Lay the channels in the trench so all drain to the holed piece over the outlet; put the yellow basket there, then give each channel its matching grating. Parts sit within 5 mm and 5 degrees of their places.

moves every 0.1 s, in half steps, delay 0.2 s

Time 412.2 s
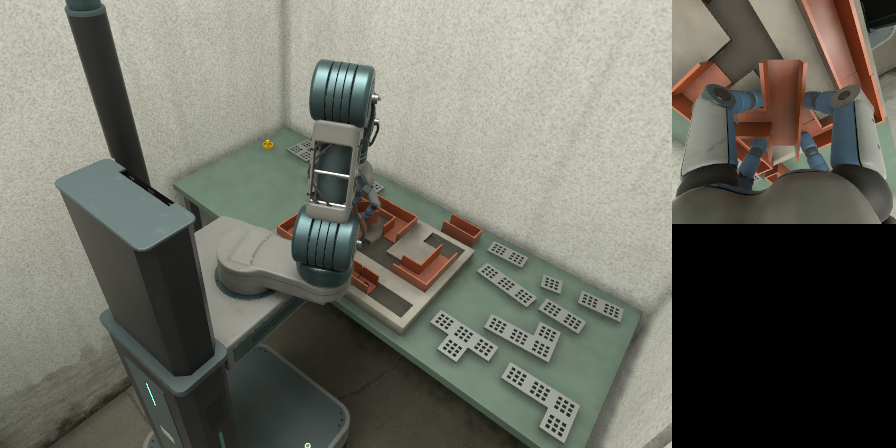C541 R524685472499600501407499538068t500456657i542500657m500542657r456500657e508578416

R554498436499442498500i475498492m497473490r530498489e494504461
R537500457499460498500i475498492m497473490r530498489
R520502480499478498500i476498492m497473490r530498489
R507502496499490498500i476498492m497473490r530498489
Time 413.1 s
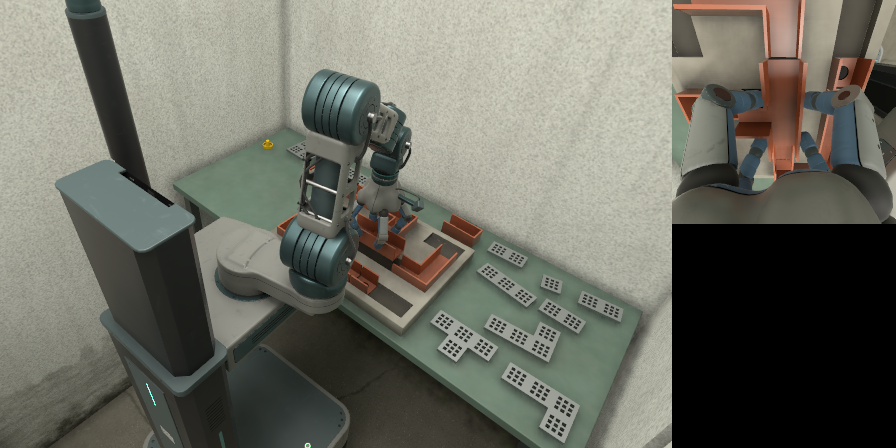C541 R537686458500600500400500493068t500456657i542500657m500542657r456500657e507578408

Ri476498492m497473490r530498489
Ri476498492m496473490r530498489
Ri476498492m496473490r531498489
R500500500i476497492m496473490r531498489
R500504500503500501500i476497492m496473490r531498488
R500508500i476497492m496473490r531497488
R499510498i476497492m496473490r531497488
R500516500i476497492m496473490r530497489
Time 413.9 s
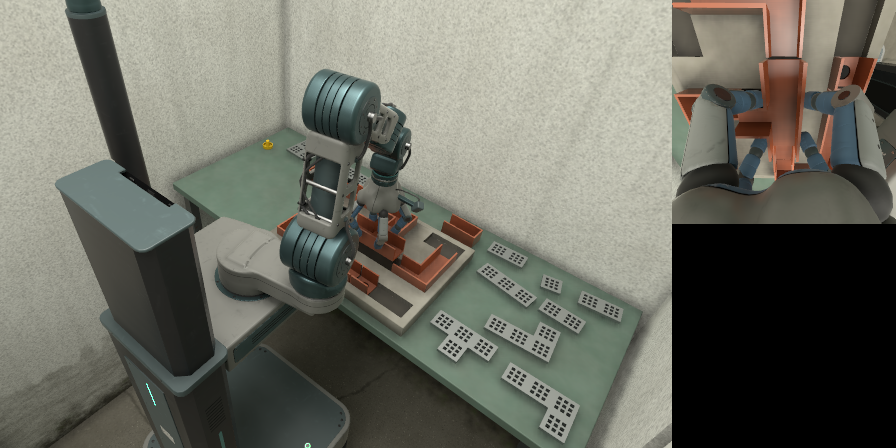C541 R537687458500600501400500494068t500456657i542500657m500542657r456500657e507579408

R500520500i476497492m496473490r530497489
R500522500i476497492m496473490r531497488
R500524500t500519494i477497492m496473490r531497488
R500526500i477497492m496473490r530497488
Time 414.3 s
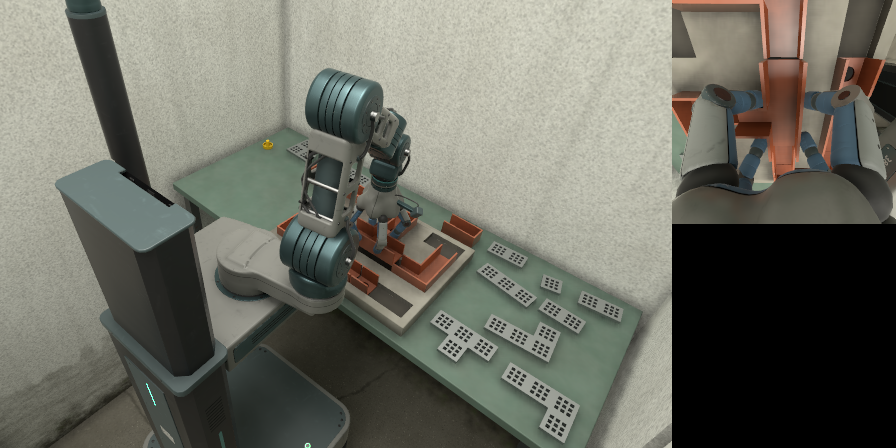C541 R537691458500600501400500493068t500456657i542500657m500542657r456500657e509579410

R499524498i477497492m496473490r530497488
R499520498i476497492m496472490r531497488
R500514500i476497492m496472490r531497488
R500510500i476497492m496472489r531497488
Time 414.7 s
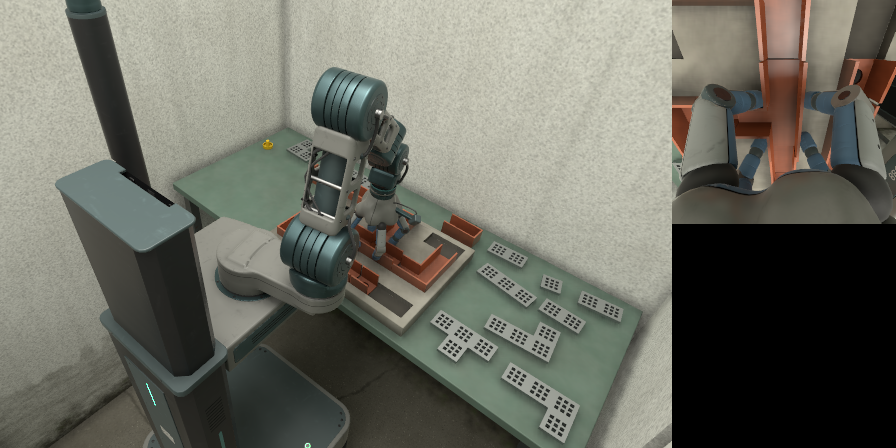C541 R537696458500600501400500494068t500456656i542500657m500542657r456500657e511580414

R500506500i476497492m496472489r531497488
R500502500i476497492m496472489r531497488
Ri476497492m496472490r531497489
Ri476497492m496473490r531497488
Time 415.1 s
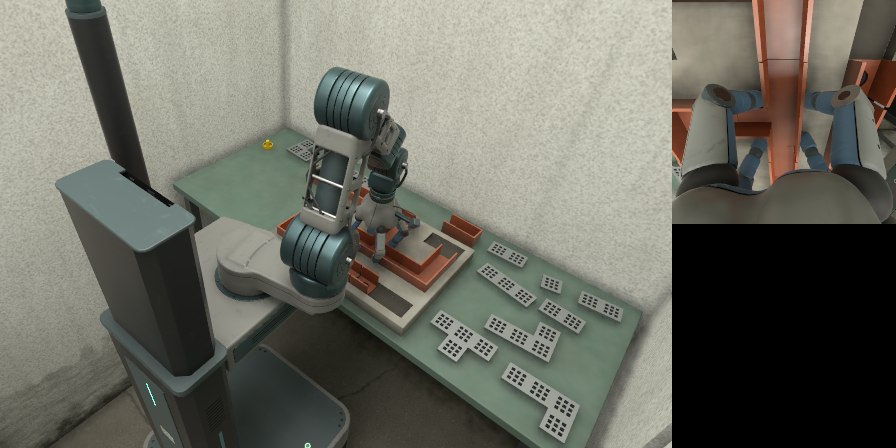C541 R537698458500600501400500494070t500455657i543500657m500543657r455500657e511580415

Ri476497492m496473490r531497488
Ri476497492m496473490r531497488
Ri476497492m495473490r531497488
Ri476497492m495473490r531497488
R500502500t500514496i482497495m497479493r524498492
Rt500505499i494499499m499493498r508499498
Rt500499500i501500500m500501500r499500500
Rt500497500i503500500m500503500r497500500
Rt500495500i505500500m500505500r496500500
Rt500493500i508500500m500508500r494500500
Ri507500500m500508500r494500500
Rt500498501m500504501r497500501
R500498500i501500501
